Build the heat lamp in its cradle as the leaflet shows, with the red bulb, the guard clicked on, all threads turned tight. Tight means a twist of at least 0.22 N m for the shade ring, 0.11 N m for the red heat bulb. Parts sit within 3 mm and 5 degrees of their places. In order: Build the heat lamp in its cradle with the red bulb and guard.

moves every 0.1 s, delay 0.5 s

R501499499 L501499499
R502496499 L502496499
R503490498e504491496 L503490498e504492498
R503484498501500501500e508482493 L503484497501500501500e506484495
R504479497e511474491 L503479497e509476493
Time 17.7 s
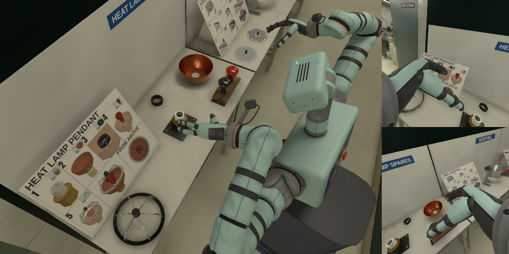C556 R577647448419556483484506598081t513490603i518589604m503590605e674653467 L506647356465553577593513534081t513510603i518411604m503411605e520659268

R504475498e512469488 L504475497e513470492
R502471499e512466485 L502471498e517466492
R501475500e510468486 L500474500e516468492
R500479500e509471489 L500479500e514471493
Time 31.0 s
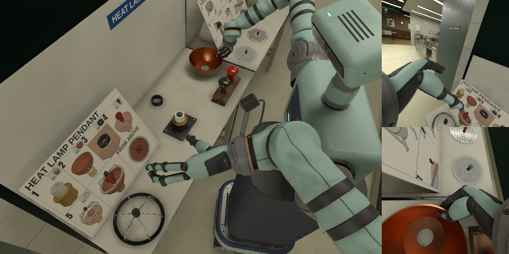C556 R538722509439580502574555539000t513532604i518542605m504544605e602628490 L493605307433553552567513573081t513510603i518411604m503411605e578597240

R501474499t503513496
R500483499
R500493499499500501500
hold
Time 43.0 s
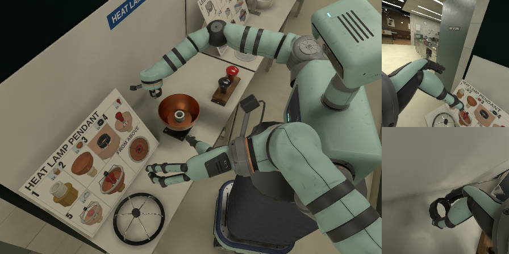C556 R463715443499600500502500600047t513510605i518570605m503570605e526643448 L493605307433553552567513573081t513510603i518411604m503411605e579597240

R513457486500485500500
R516456483500484500500e512469515
R521465476499483500500e512477514
R526478469499483500500
R530489464499483499500
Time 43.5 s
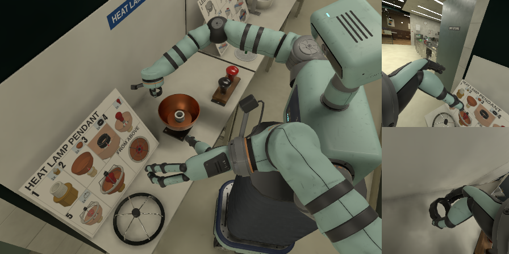C556 R465708441499600500493500600047t513510605i518570605m503570605e528637451 L493605307433553552567513573081t513510603i518411604m503411605e579597240

R533496461499483499500
R533499461499483499500
R532503462499483499500
R525516471499484500500
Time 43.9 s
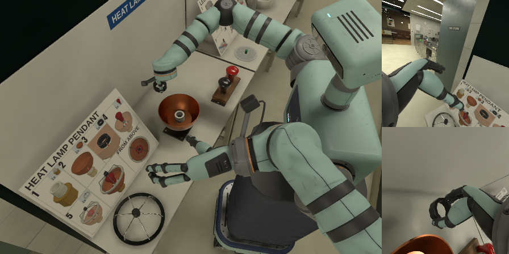C556 R473694430498600499468500595047t513510605i518570605m503570605e533626457 L493605307433553552567513573081t513510603i518411604m503411605e579597240

R516527482499486500500
R508527491499489499500e495511496
R504521498499492499500
R502510500499496500500
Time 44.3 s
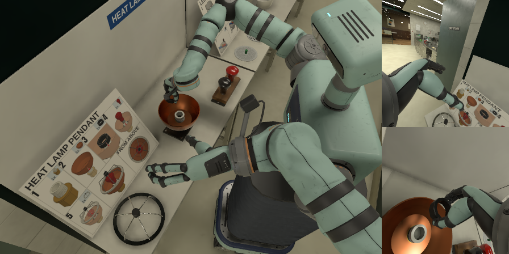C556 R487694413499600498445501583047t513510605i518570605m503570605e533623456 L493605307433553552567513573081t513510603i518411604m503411605e578597240

hold
hold
R499500503496500495500
R497502504493500491500
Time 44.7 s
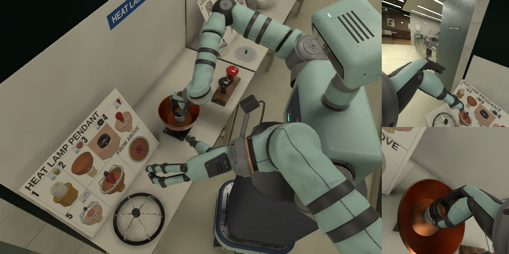C556 R491705408500600498431502572047t513510605i518570605m503570605e531628454 L493605307433553552567513573081t513510603i518411604m503411605e578597240

R498503503495500493500
R500504502
R502503500
R504501497
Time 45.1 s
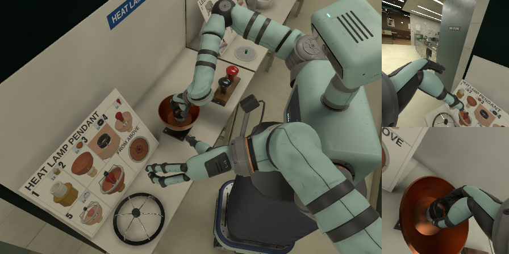C556 R491706408503600495431506572047t513510605i518570605m503570605e532629456 L493605306433553552567513574081t513510603i518411604m503411605e579597240

R504500498501500502500
R502501499503500503500
R502502499506500505500
R502501499507500507500e493494487
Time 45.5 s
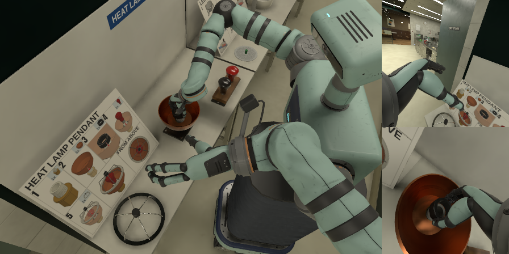C556 R490708409509599490431513571047t513510605i518570605m503570605e533631457 L493605307433553552567513573081t513510603i518411604m503411605e578597240

R501500500505500506500
R501499500
hold
hold
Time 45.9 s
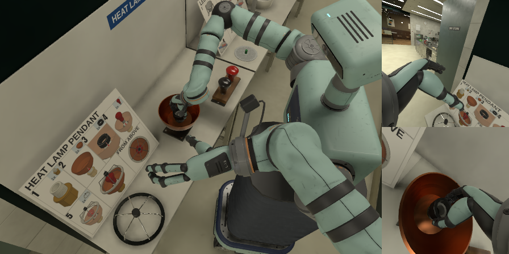C556 R491709408505600495431507572047t513510605i518570605m503570605e531631455 L493605307433553552567513574081t513510603i518411604m503411605e579597240

hold
hold
R501499501
hold
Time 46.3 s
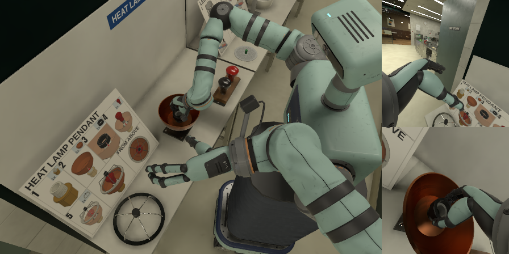C556 R491710408499600500430500572047t513510605i518570605m503570605e530629452 L493605306433553552567513574081t513510603i518411604m503411605e578597240

R502499501
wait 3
R501504500e498501497
R501508500e497501495
R501507500e497500494
R501505501500503500500e497500494
R500502501500522500500
